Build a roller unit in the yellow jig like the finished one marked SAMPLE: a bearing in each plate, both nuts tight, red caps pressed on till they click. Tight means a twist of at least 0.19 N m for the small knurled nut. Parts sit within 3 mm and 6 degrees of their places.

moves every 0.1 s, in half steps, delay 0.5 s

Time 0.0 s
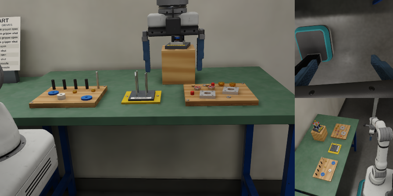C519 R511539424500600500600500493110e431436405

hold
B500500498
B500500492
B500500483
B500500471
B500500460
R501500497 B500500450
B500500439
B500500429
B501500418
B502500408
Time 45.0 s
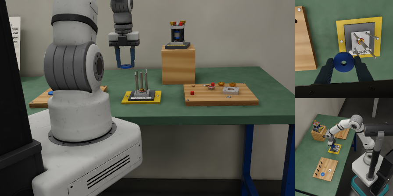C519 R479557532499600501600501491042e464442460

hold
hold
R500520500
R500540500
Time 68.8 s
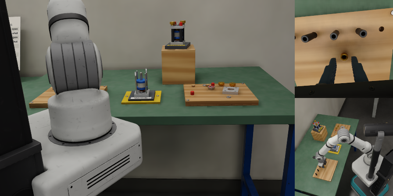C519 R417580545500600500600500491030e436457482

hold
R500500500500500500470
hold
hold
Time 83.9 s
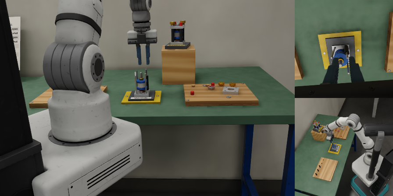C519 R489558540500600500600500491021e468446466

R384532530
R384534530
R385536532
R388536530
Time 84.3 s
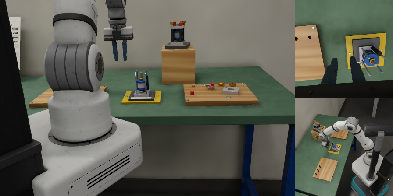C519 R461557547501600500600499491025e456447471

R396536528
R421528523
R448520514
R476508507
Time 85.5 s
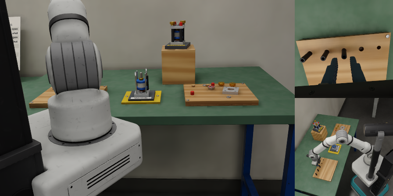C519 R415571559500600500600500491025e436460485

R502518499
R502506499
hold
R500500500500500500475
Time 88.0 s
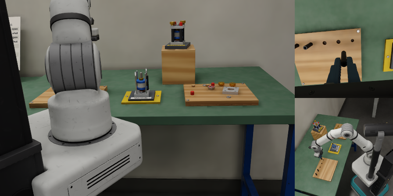C519 R435556554500600500600500491012e445451475

R607484469
R599486471
R573490479
R545492486
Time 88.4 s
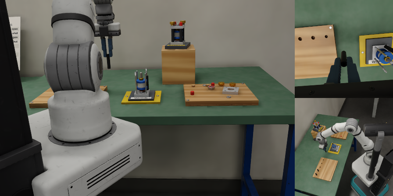C519 R461550546499600501600501491012e457444466

R521496492
hold
hold
hold
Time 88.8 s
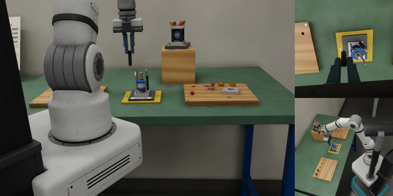C519 R481547540499600501600501491012e464442461

hold
R500518500
R500536500
R500534500
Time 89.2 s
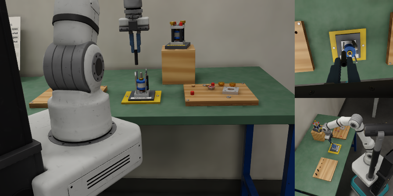C519 R484547539500600500600500491012e465442461

R500520500
R500510500
hold
hold
hold
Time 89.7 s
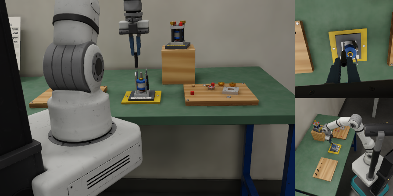C519 R484551539500600500600500491012e465443463

R499522498
R500548500
R500570500
R500576500
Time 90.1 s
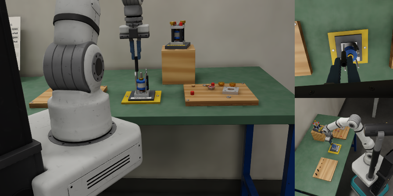C519 R484554540500600500600500491012e466444464

R500564500
R500544500
R500522500
hold
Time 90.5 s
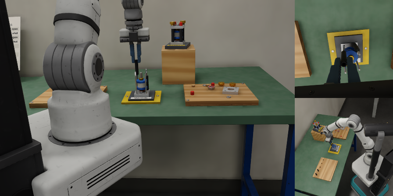C519 R484559539500600500600500491012e466445466

hold
hold
R499500498500500500514
R500500500500500500509
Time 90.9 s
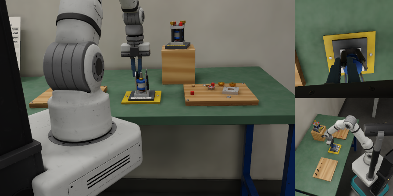C519 R484573540500600500600500491012e468450474

R500500500
hold
hold
hold
R500484500
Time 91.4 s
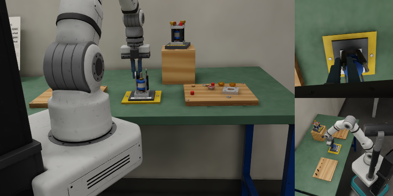C519 R484573539500600500600500491013e468450474

R500466500
R496436500
R486416504500500500504
R448424514
R407452523
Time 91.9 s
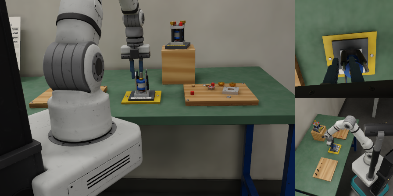C519 R484573539500600500600500491021e468450474

R382484531
R377504531
R379516530
R377524531
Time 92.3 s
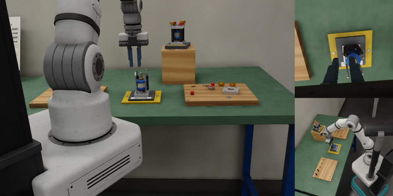C519 R479557541500600501600500491021e464445466

R378528533
R380532532
R381534529
R381536529
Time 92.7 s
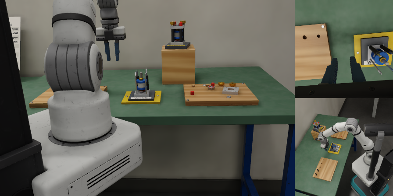C519 R454556547501600500600499491025e454446470

R384538530
R392538530
R418530522
R446520515
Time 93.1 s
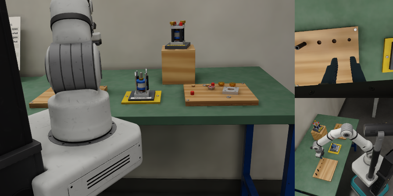C519 R428563554501600500600499491025e443453478

R473508506
hold
R500500500
hold
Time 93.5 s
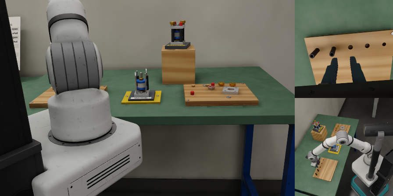C519 R407570559501600500600499491025e433460484

hold
hold
R502516499
R502534499
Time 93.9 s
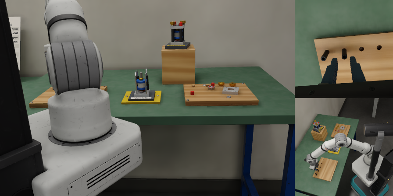C519 R402571561500600500600500491025e429463486

R500540500
R500532500
R500518500
hold
hold
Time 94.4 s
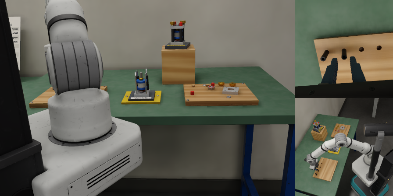C519 R403574560500600500600500491025e429465488

R500500500500500500475
hold
hold
hold
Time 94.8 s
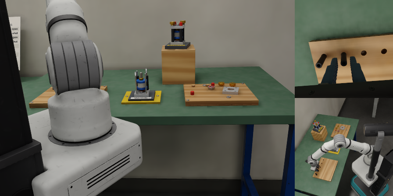C519 R403579561500600500600500491025e429467489

hold
hold
hold
hold
R500484500
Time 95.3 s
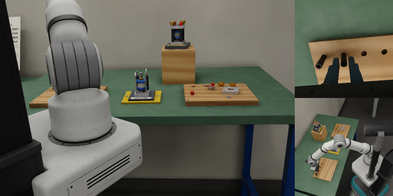C519 R403579561500600500600500491014e429467489

R500466500
R500436500
R507414496
R541416483
R580436470
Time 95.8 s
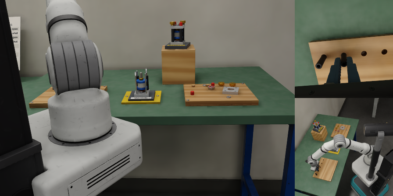C519 R403579561500600500600500491012e429467489

R607456461
R614468457
R616476456
R617478455
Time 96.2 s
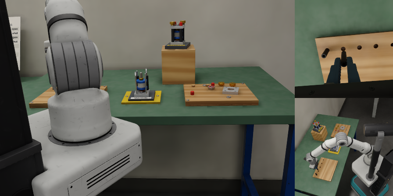C519 R404565560500600500600500491012e430461485

R617480455
R617482455
R617484455
R617486455
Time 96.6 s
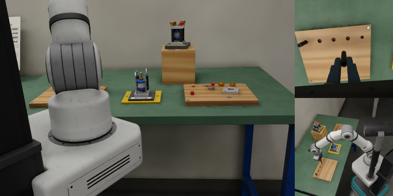C519 R429555551500600500600500491012e444449472

R617486455
R618486457
R617488458
R609488460
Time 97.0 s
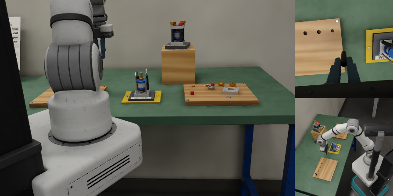C519 R454551541499600500600501491012e454443463

R583492468
R555496480
R527498491
hold
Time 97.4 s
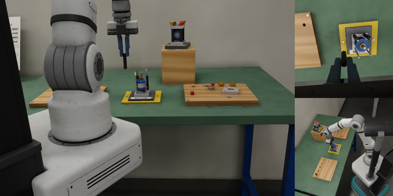C519 R476549533499600501600501491012e461440457

hold
hold
R500518500
R500536500
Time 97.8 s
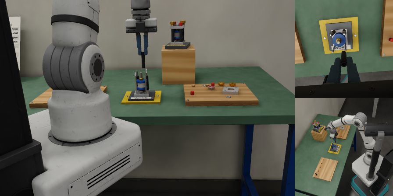C519 R492547527500600500600500491012e466439452

R500534500
R500522500
hold
hold
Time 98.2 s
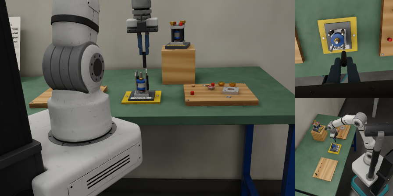C519 R492549527500600500600500491012e467439453

R500500500
hold
R500504500
R500524500
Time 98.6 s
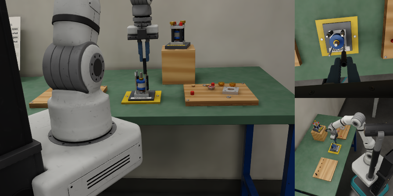C519 R492554527500600500600500491012e467440456

R500548500
R500568500
R500574500
R500564500
R500544500
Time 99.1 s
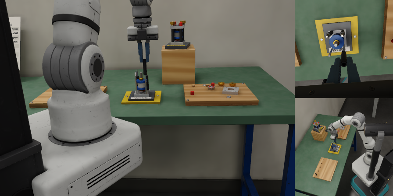C519 R492555527500600500600500491012e468441456

R499522498
hold
R500500500
hold
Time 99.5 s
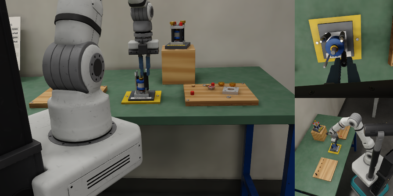C519 R492569527500600500600500491012e470444463

R500500500500500500514
R500500500500500500509
hold
hold
hold
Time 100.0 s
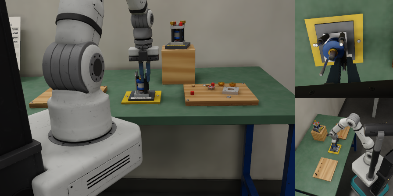C519 R492573527500600500600500491012e471447467

hold
hold
hold
R500486500
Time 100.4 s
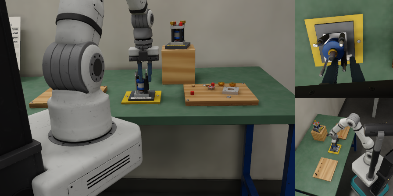C519 R492574527500600500600500491021e471447467

R500468500
R497438499
R488418503
R452426516
R413450529498500501504
R390476538
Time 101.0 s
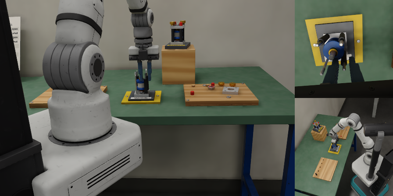C519 R492570527500600500600500491021e471446465

R385494541500500500500
R382506540
R381512541
R382516540
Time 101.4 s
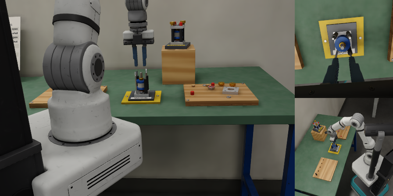C519 R482556530500600500600500491022e464441458

R384520539
R384524539
R382526540
R382526540
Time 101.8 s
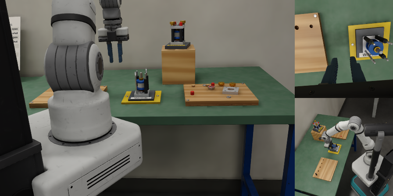C519 R461556538501600500600499491025e458442462

R384526539
R385528541
R387530540
R389532539
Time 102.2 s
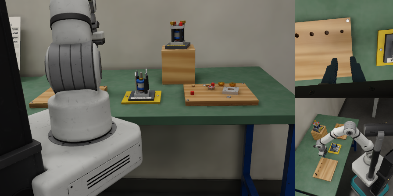C519 R433560547501600500600499491025e445448472

R395530535
R421524527
R450516517
R477506509
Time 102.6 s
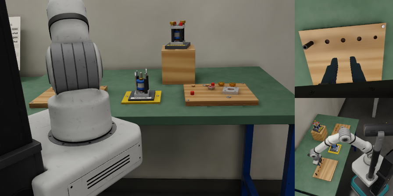C519 R408566556501600500600499491025e433458481

hold
hold
R500500500
R500504500
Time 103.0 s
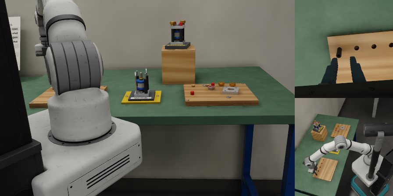C519 R392571561501600500600499491025e425466487

R500518500
R502532499
R500538500
R500532500
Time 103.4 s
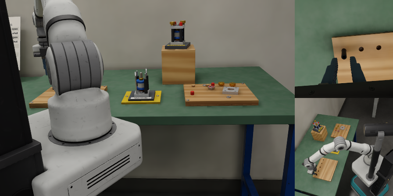C519 R390571562500600500600500491025e423467488

R500518500
hold
hold
R500500500501500502475
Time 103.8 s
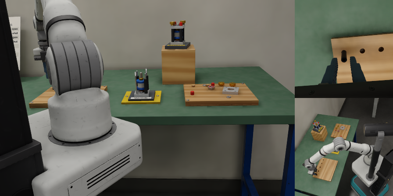C519 R390576562500600500600500491025e423469489

hold
R500498500500500500500
hold
R499500498
hold
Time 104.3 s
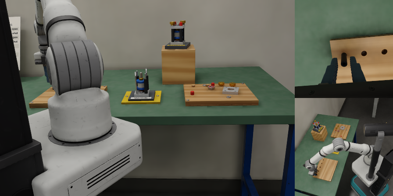C519 R390579562500600500600500491025e422471490

hold
R500500500
hold
hold
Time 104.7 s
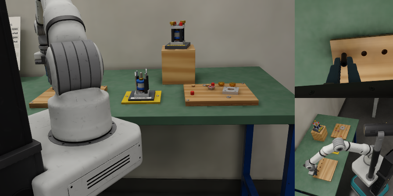C519 R390579562500600500600500491012e422471490

R500488500
R500470500
R500442500
R505424497
R532420488
R563430477
R588448468
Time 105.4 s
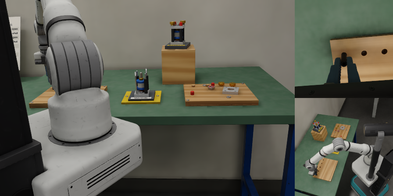C519 R390578562500600500600500491012e423469489

R601464463
R607474461
R610478459
R610480459
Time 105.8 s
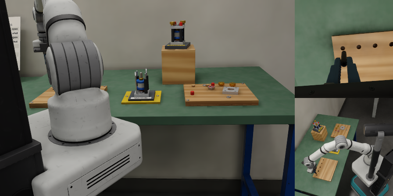C519 R393564561500600500600500491012e426463485

R609480460
R609482460
R610484459
R610484459
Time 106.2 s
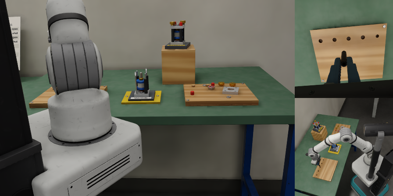C519 R416555552499600500600501491012e440450473

R609484460
R609484460
R609486460
R607488461
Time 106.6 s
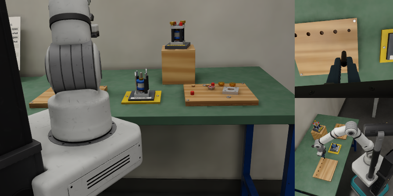C519 R436551545499600501600501491012e448444466

R599488464
R575490473
R547494482
R521498492
